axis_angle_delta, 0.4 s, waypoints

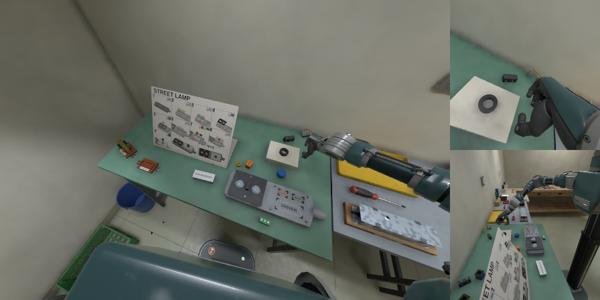R 588 -267 936, 5 16 -99, 97 -24 1, 23, tips 17 20 107, 17 73 107, 6 43 74, -10 40 66, -22 39 60. Base. Camera 124 10 1510, 56 12 -82, 20 -98 0

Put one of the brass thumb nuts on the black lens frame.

position: 11.6 -11.9 -3.7; rotation: -0.93 0.21 -0.31 9.9; gripper: 2.3; thumb: 0.0 0.0 -0.1; index: 0.0 0.1 0.1; middle: 0.1 0.0 0.0; ring: 0.0 0.0 0.1; little: 0.1 0.0 0.0
base: 0.0 0.0 0.0
